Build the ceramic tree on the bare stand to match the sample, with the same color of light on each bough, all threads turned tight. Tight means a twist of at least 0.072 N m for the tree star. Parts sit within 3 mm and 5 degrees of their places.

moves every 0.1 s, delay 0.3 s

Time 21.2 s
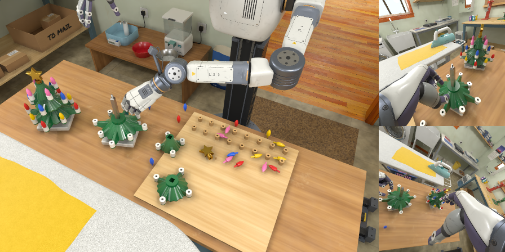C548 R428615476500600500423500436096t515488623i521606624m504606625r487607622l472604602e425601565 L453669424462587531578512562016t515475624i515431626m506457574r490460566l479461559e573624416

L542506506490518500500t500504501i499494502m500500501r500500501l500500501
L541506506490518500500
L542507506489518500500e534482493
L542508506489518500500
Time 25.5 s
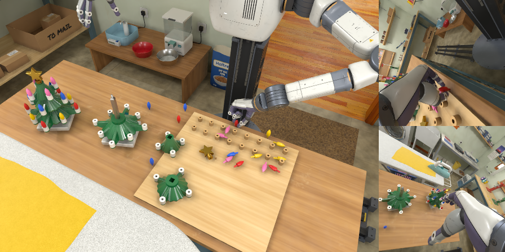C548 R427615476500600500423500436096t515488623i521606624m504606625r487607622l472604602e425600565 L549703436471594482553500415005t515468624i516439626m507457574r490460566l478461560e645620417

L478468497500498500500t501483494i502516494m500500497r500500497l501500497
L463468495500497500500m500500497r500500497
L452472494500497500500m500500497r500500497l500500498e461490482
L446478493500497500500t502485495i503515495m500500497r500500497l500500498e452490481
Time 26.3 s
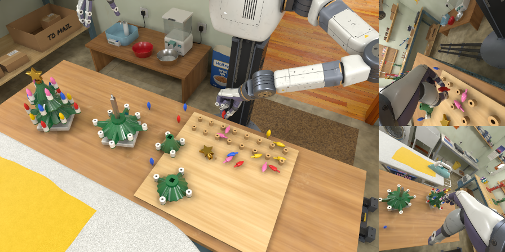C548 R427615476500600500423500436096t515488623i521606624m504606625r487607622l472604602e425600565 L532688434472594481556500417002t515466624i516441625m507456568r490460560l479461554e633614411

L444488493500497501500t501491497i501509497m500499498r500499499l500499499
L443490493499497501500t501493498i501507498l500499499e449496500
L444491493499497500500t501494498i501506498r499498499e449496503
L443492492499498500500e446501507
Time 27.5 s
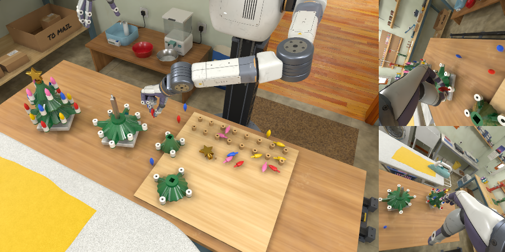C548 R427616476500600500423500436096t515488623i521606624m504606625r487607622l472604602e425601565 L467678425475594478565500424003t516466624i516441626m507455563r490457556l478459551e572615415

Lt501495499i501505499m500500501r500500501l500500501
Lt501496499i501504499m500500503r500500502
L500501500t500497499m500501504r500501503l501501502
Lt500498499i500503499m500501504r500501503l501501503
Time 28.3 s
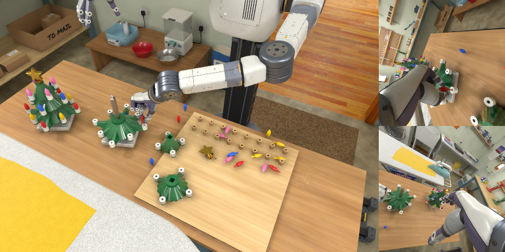C548 R427615476500600500423500436096t515488623i521606624m504606625r487607622l472604602e425601565 L460684424475594477567500425004t516467624i516440626m507456566r490458559l478459553e565621419

L500511500t500490497i501510497m500500497r500500497
L499511500t501492498i501509498l500499498
L499511501t501494498i501506498m500500497r500499498l501499498
L500506500t501496499i501505499
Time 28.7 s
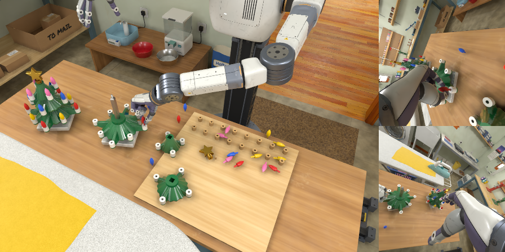C548 R428615476500600500423500436096t515488623i521606624m504606625r487607622l472604602e425601565 L460686424473594478567502425003t516466624i516441626m506456570r490459562l479460556e566623419

Lt500497499i500504499m500499500r500499500l501500500
Li500502499m500500502r500500502l500501502
Lt500497499m500500503r500501503
Lt500498499m500501503r500501503l500501502
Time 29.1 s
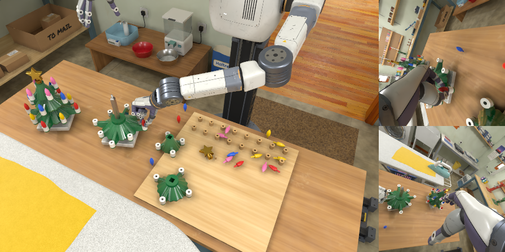C548 R427615476500600500423500436096t515488623i521606624m504606625r487607622l472604602e425601565 L460690424473594478567502425003t516467624i516441626m506456566r490458559l479459553e565625420

Rm500499500 L500501500t500498500m500500503l500500502
Ri498500500m500485500r500492501l500499501 Lr500500502
Ri496500500m500453485r500462496l502480507 Lm500500502
Ri495500500m501445465r502437471l505448498 Ll501500501
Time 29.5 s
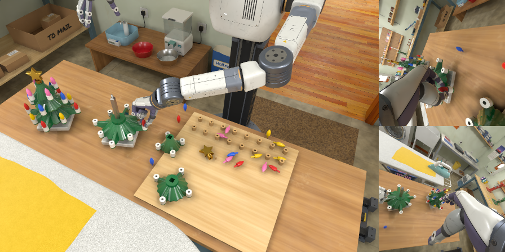C548 R427615476500600500423500436096t515488623i521606624m504606625r487607622l472604602e425601565 L460690424473594478567502425004t516467624i516440626m506456569r490459562l478460555e565625420

Rm502459453r502447450l507438471
Ri498500500m502483464r502474452l505459452
Rm501495483r501496473l502486462
Rm501498495l500500483
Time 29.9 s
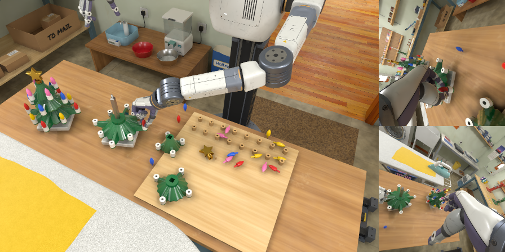C548 R428615476500600500423500436081t515488623i517606624m504561610r487566616l474580609e425601565 L460690424473594478567502425004t515467625i516440626m506457571r490459563l478460557e565625420

hold
R500495499t500511501i500489501r500500499l501501498 Lt500499500i500501500
R501487499500499500500r500500499 Lt500501500i500501500
R511485496500495499500t500514501i500487501 L501495500t500502500i500498500
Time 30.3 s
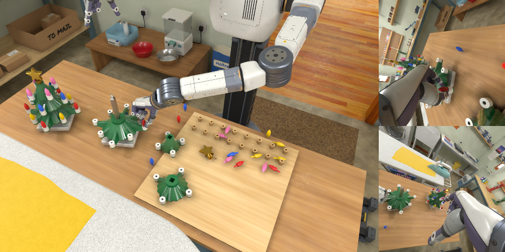C548 R428615476500600500423500436072t515488623i515605624m506544575r490540568l478538562e425601565 L460690424473594478567502425004t515467625i516440626m506457571r490459563l479460557e565625420

R528494490500489497500t500512500i500487500l500500499 L503485502t500504500i499496500e504486495
R544507484499485496500t500513500i500487500 L512473501t500504500i499495500
R552516482499485496500t500513500i500488500 L526466498m500500501r500500501l500500501
R553521482499486496500t500512500i500488500 L541467492m500500502
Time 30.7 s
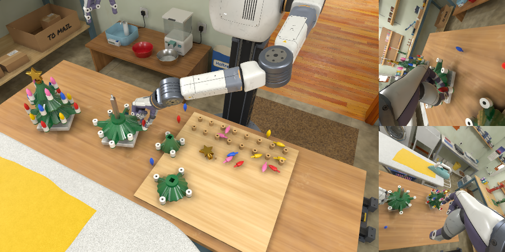C548 R429612476501600500424500435054t515499624i516593625m507543575r490540566l479539560e424600563 L460690424473594478567502425005t515469625i516440626m506457571r490459564l479460557e566625420

R553523481500487496500t500510500i500488500 L550470488i500499500r500500502l500500501e552475478
R552524481500487496500t500509500i500490500 L554475486l500500501
R552525481500487496500t500509500i500495500e498499469 L556477486m500500501r500501501
R551525482499487496500t500501499i500496499 L555479486t500499500l500501501
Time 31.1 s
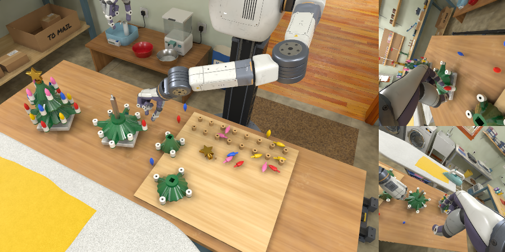C548 R447616469505600499438503422030t515515625i515577625m507543575r490540566l479539560e423599557 L469678424473594478567501425011t515472625i515435626m506457573r490459564l479460558e575616414

R551526482499487497500t501515496i502483495m500500498r500500498l500500498 L556479485
R551527482499487497500t500505499i500495499m500500499r500500499l501500500 L556480484e556489497
R551527481499488496500t501517496i501487496m500500498r500500498l500500498 L556480484
R551527481499488496500t499494502i498508503m500500501r500500501l500500501 L556480484
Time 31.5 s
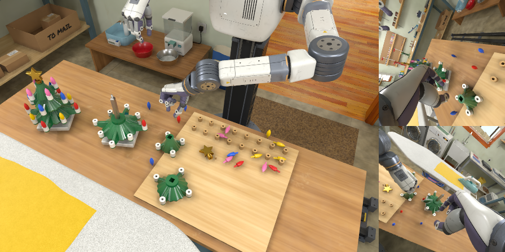C548 R467626462510599501453505412016t515525624i516568625m507543575r490540566l479539560e422599546 L489669418473594478567502425012t515472625i515435626m506457574r490460566l478461559e596609408

R550527482499488496500i499509502 L556481484
R550528482500487497500t499490503 L556482484e554493512
R551528482500487497500e514513454 L556482484
R551529481499488497500e517514454 L556482484
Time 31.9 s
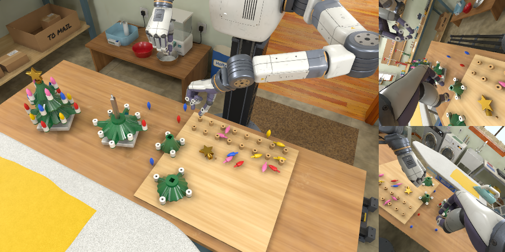C548 R486636455515599501468506405000t516536622i516556623m507543573r490540565l479539558e423603530 L511661412473594478567502425011t515471625i515435626m506457574r490460566l478461560e618606408

R550528482499488496500 L556482484
R549530482499488496500 L556483484
R549529483499488496500 L556483484
R549529482499488497500 L556483483
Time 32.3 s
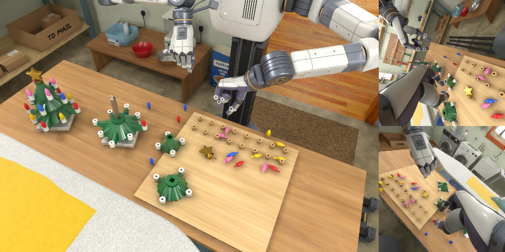C548 R506646448518598504485507401014t515526625i515567625m507543574r490540566l478539560e428608511 L532654406473594478567502425011t515471625i515435626m506457574r490460566l478461560e638603413

R549530482499488497500 L556483483
R549530482499488497500 L556483483
R549531482499488496500 L557483484
R549531483499488496500 L556483484
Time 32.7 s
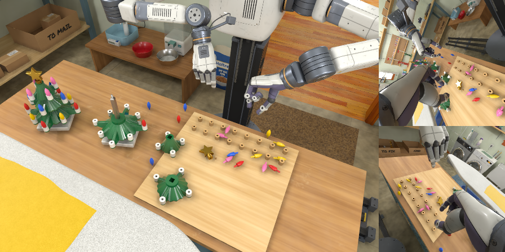C548 R525658441522597507501506400014t515526625i515567625m507543574r490540566l478539560e438616496 L554648400473594478566502425011t515471625i515435626m506457574r490460566l478461560e655604422

R548531483499487496500 L556484484
R548532482499487496500 L554485484
R547533482499487496500 L549486485
R547533482499487496500 L536490489
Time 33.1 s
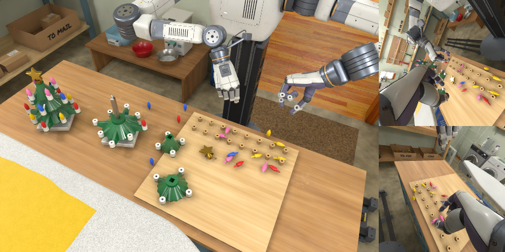C548 R544670434525596510517505402014t515526625i515567625m507543574r490540566l478539560e450625484 L576641394473594478566502425011t515471625i515435626m506457574r490460566l478461560e667604432

R546534483499486496500 L519494494
R541534484499486496500
R534533486499487496500
R523528490499490497500
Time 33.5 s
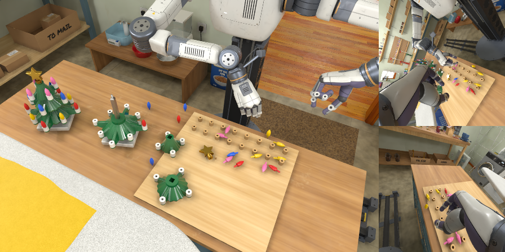C548 R563682428527595514535504406014t515526625i515567625m507543574r490540566l478539560e464633476 L595636388473594478567502425011t515471625i515435626m506457574r490460566l478461560e673604438

R511523495499494498500
R503516498
hold
hold
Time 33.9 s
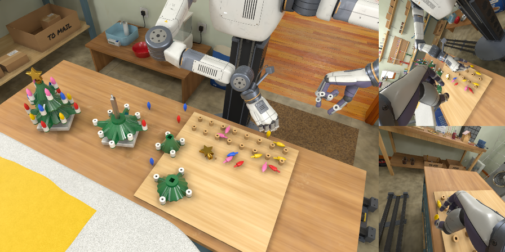C548 R577694423529594518551501414014t515526625i515567625m507543574r490540566l478539560e476638472 L596635388473594478567502425011t515471625i515435626m506457574r490460566l478461560e673604438

hold
hold
R499505500
R499510501
